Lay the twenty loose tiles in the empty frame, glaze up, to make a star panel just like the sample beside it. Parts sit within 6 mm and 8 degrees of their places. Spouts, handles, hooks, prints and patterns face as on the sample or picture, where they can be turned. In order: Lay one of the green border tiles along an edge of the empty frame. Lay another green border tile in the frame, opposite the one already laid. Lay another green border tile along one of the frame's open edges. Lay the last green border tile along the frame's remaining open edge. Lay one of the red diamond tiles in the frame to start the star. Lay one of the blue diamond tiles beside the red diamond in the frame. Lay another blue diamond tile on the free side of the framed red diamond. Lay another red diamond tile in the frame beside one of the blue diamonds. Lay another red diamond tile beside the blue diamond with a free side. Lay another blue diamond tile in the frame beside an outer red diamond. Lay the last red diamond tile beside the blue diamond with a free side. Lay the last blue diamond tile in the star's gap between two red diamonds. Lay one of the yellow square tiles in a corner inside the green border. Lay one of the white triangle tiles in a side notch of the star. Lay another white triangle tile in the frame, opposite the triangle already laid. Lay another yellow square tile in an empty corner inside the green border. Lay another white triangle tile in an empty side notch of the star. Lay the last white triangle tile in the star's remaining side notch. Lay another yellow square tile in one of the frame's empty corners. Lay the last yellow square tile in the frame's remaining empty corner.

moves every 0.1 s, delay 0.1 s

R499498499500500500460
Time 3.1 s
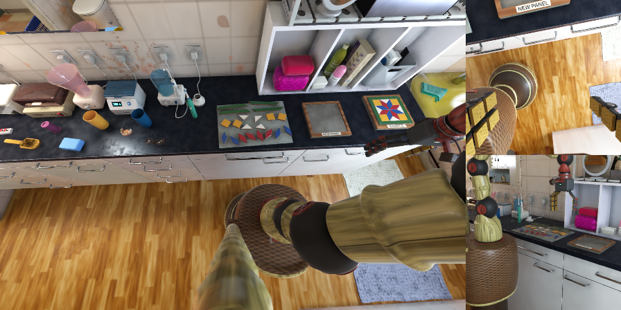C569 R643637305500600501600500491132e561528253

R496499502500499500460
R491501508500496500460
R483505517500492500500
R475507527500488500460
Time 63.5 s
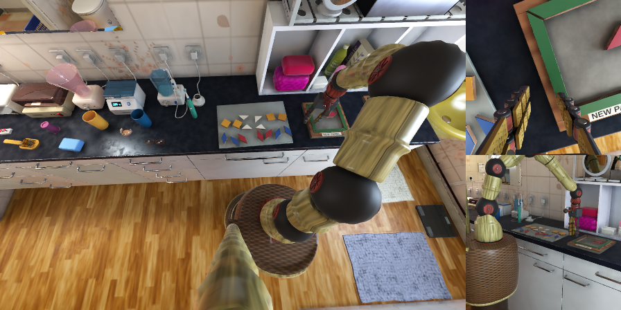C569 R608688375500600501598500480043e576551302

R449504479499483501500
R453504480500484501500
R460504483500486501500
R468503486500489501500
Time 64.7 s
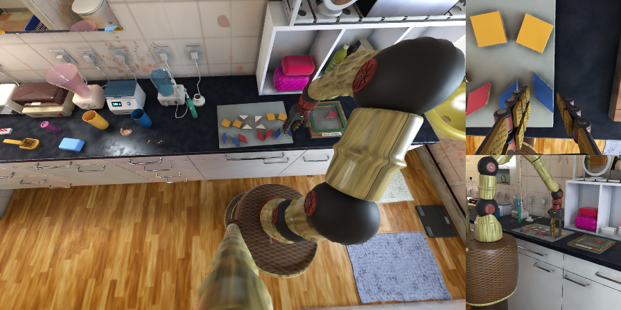C569 R580692364500600501599500513043e563545294

R500505500
R500508499
R500507499
R500505499
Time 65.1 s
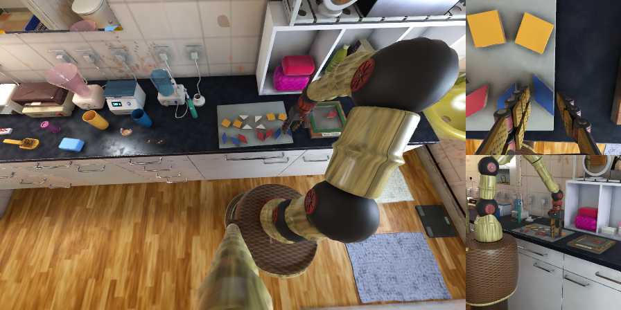C569 R580694364500600501599500513043e563546296

R500502499
hold
hold
R501499499500500500484
hold
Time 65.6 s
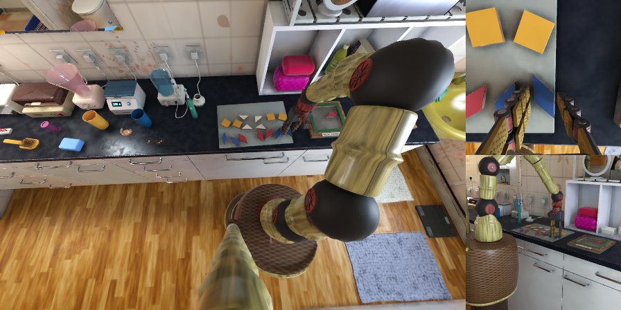C569 R580696364500600501599500513043e563547297

hold
R500498499
hold
hold
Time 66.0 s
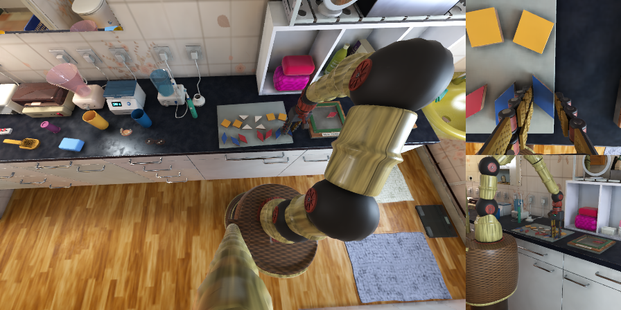C569 R580696364500600501599500513031e563547297

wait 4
R501499499
hold
hold
hold
R501493499
R502488499
R507482501500498500500
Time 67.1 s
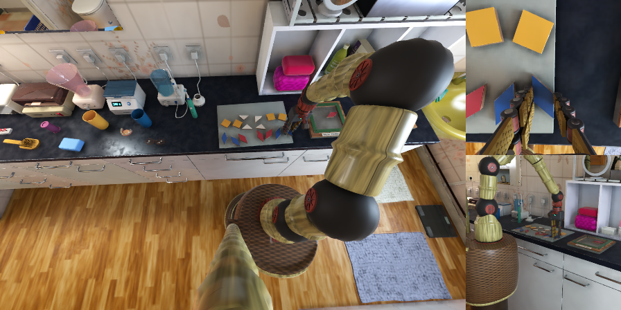C569 R580695364500600500599500513031e563547297

R514481502500496500500
R527483507500492500500
R538487509500489500500
R547492512500487500500
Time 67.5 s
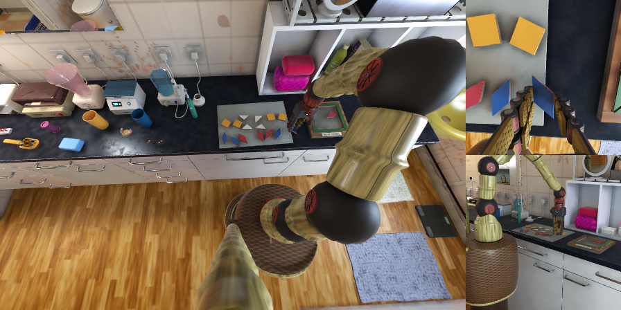C569 R586689366500600501598500518031e565544294

R551494513500486500500
R552497512500485499500
R552498512501484499500
R551499512501484499500
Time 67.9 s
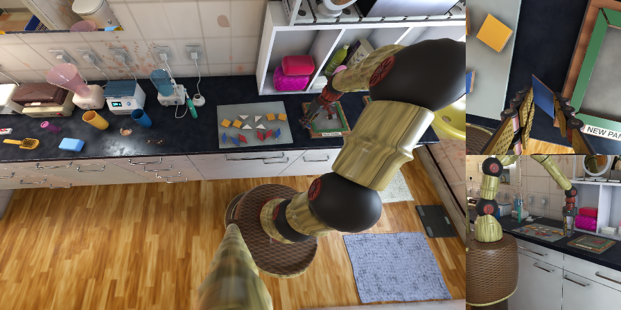C569 R605687371499600500593501537031e574548298

R551500513500485499500
R551500513500485499500
R550502513500485499500
R549502512501485499500
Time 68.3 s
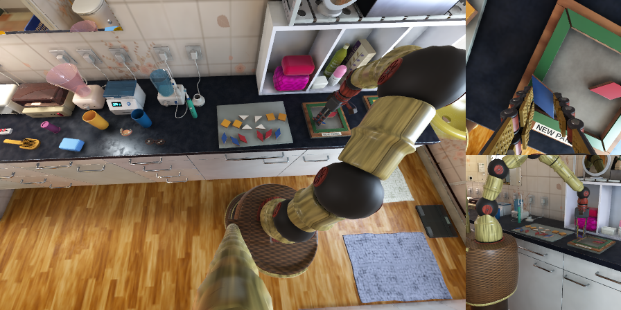C569 R626687377499600500583501556031e584554304

R546502512501486499500
R540502510501488499500
R531502508501491499500
R520501505501494499500
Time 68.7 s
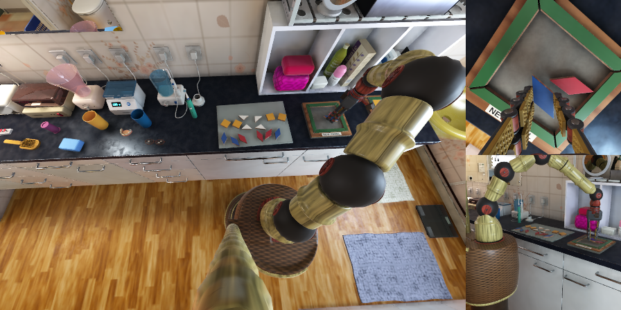C569 R644689382498600500570501571031e594562309

R511499503501496498500
R504499500
hold
hold
